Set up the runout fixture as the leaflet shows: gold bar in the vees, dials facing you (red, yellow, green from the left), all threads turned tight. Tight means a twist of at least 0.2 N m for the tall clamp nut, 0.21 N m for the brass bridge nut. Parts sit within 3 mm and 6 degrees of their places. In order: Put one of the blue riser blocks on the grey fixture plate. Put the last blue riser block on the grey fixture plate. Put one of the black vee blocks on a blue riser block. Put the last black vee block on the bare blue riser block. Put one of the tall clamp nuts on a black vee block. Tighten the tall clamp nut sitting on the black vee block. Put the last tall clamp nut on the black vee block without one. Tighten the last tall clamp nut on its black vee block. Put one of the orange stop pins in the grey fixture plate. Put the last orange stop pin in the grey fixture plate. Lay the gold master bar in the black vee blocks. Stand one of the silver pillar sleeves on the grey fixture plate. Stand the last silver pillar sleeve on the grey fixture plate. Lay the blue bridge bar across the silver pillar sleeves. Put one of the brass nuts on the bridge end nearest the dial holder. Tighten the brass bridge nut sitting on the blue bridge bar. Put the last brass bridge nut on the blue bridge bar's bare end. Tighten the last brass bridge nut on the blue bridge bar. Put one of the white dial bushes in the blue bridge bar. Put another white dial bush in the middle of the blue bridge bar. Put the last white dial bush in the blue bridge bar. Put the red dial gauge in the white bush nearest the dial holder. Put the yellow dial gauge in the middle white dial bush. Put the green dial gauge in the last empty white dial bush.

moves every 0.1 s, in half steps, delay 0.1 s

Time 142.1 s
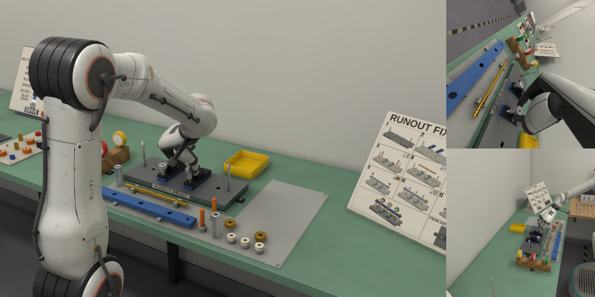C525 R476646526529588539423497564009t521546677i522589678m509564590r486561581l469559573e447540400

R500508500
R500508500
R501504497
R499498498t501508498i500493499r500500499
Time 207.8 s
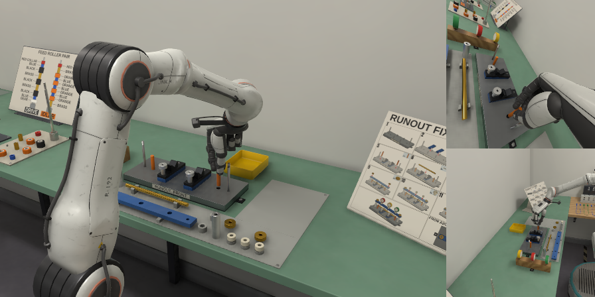C525 R499644525499600504474496596000t521557677i534578678m509578678r486560581l469559573e458544412

R501506497499500503500
R501508497
R499510498
R499510498
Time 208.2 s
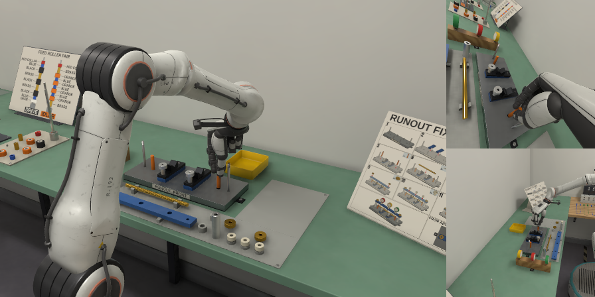C525 R499646525497600504474496596000t521557677i534578678m509578678r486560581l469559573e459545413

R499508498
R499508498
R499510498
R499512498
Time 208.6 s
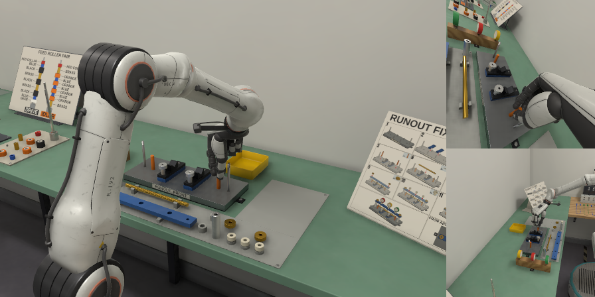C525 R499648525497600504474496596000t521557677i534578678m509578678r486560581l469559573e460545413

R499510498
R499508498
R498508496
hold
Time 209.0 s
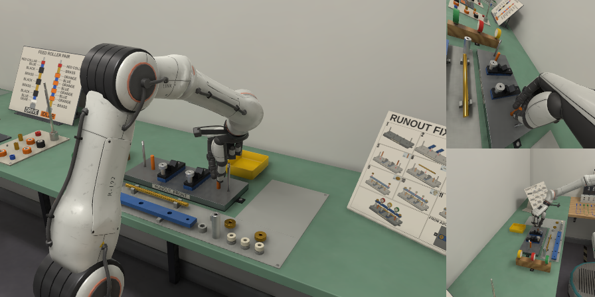C525 R499651525497600504474496596000t521557677i534578678m509578678r486560581l469559573e460546414

R499498498
hold
hold
R501498497
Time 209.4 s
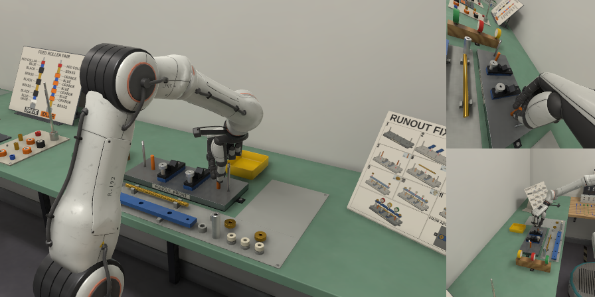C525 R498651525498600504474496596000t521557677i534578678m509578678r486560581l469559573e460546414

hold
hold
hold
Rt500503498i499499499m500499499r500499502l501499502
Rt500496500i500504500m500504500r500499505l502496505
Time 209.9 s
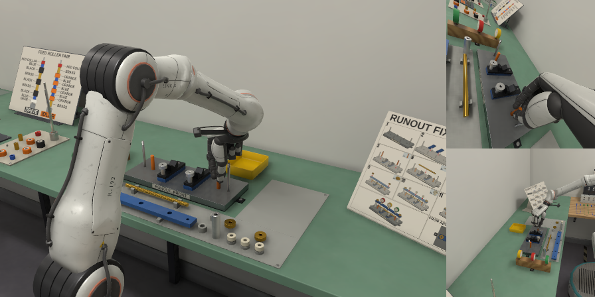C525 R499650525497600504474496596000t521557677i534578678m509578678r486560581l469559573e460546414

Rt500492500i500506500m500506500r500498511l501497509
Rt500492500i500505500m500506500l500500506
Rt500495500i500503500r500499507l500500505
R499492498t500497500i500502500m500502500
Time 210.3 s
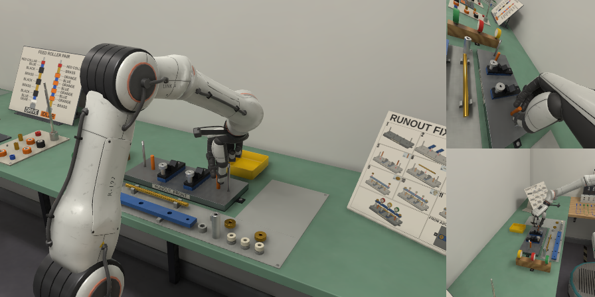C525 R499651525497600504474496596014t521549676i534584678m509584678r486558592l469556582e460546414

R497472497i500502500
R490450496500504500500
R466446493500516500500
R441454490498528501500
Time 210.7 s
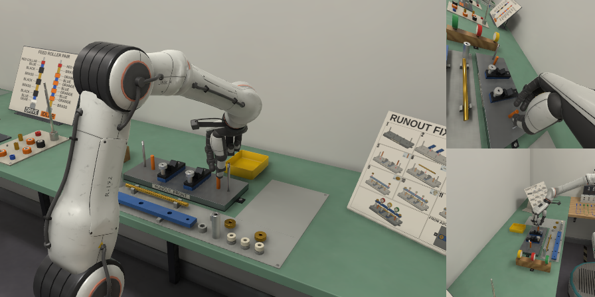C525 R497644525497600504477496597017t521547676i534586678m509585678r486557594l470556584e458544412

R428472489497534499500
R428486489497534499500
R432494488497532499500
R437496490498530501500
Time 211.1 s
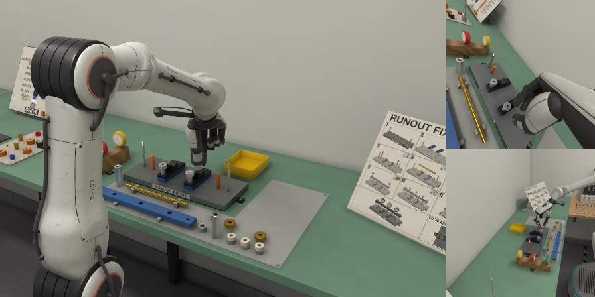C525 R482639522498600502502498600017t521547676i534586678m509585678r486557594l470556584e447540400

R440500491498528501500
R444502491498526501500
R444504491498526501500
R447512492498524501500
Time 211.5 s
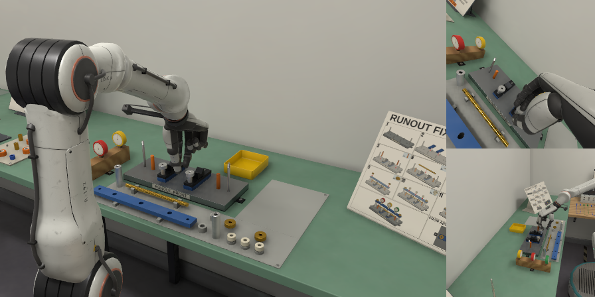C525 R469639520499600501523499597017t521547676i534586678m509585678r486557594l470556584e442539393

R444520491498526501500
R447524492497526499500
R449536491497524499500
R456546493498522501500
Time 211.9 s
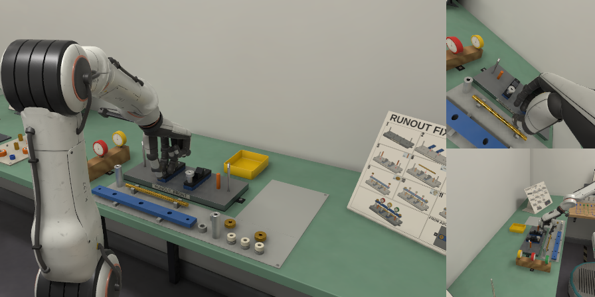C525 R457644518500600500542500591017t521547676i534586678m509585678r486557594l470556584e441539391

R472546497498514501500
R488538497
R497518499
hold
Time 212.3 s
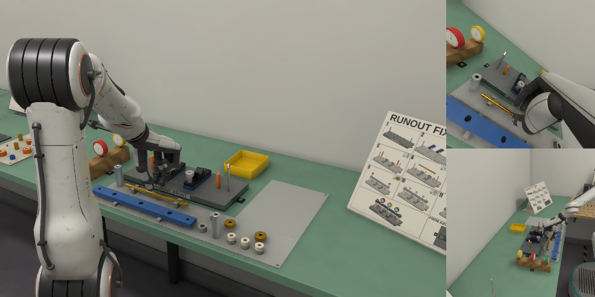C525 R452653518500600499550501587017t521547676i534586678m509585678r486557594l470556584e441539395

R501498497
hold
R501504497
R502516499
R502528499503502501500
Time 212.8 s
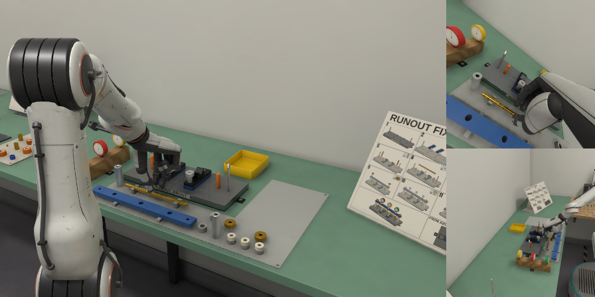C525 R452654518499600499550501587017t521547676i534586678m509585678r486557594l470556584e441539396

R501528497
R501524497
R501518497
R501512497
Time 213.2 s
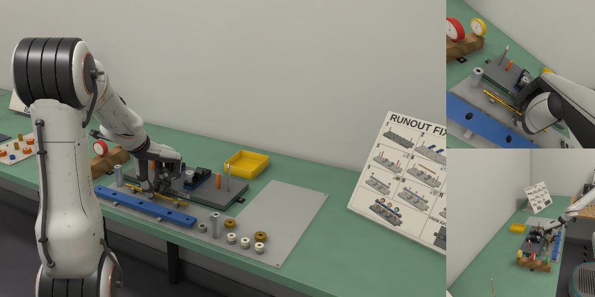C525 R452660518499600500550501586017t521547676i534586678m509585678r486557594l470556584e441540399

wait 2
Rt500501500i500499500m500499500
Rt500504500i500496500m500496500
Ri500496500m500496500
Rt500504500i500495500m500495500
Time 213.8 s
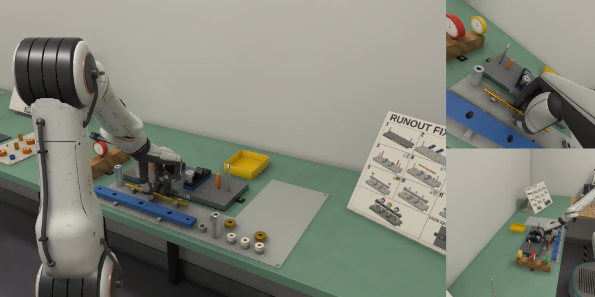C525 R452661518499600500550501586015t521548676i534585678m509584678r486557594l470556584e441540400

Rt500504500i500501500m500501500
Ri500501500
Rt501507498i499495499m500495498r500500499
Rt502517494i498488497m500488496r500500496l501501497
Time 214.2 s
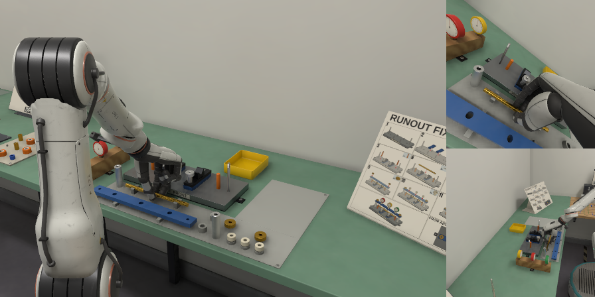C525 R452661518499600500550501586010t522552677i534584678m509584678r486557594l470556584e441540400

Rt503527489i497483494m499483493l501501496
R499486498t503528489r500500496
R501470497t503528488i497484494m499484492r500500496l501501497
R506444504r500500496l501501497
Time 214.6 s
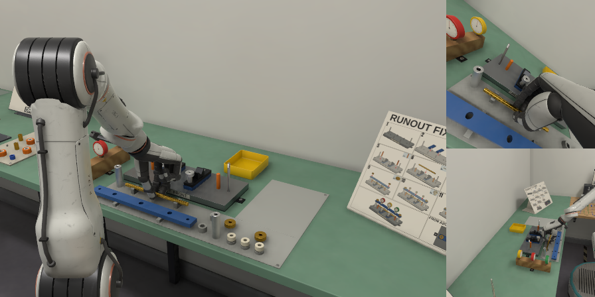C525 R452661518499600500551501586006t522554676i534581678m509581678r486557590l470556580e441540399

R513428514r499501496l500501497
R527426532r499501496l500500497
R542436547r500501496l500501497
R551460559
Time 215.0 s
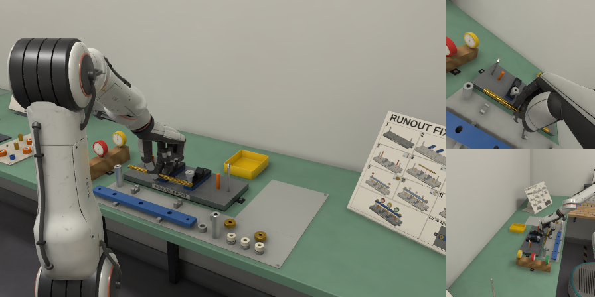C525 R456645523499600500550500586006t522554676i534581678m510581678r486558584l470558576e441539396

R558480565r500501497l500501497
R554496560
R549500553r499502498
R536508539
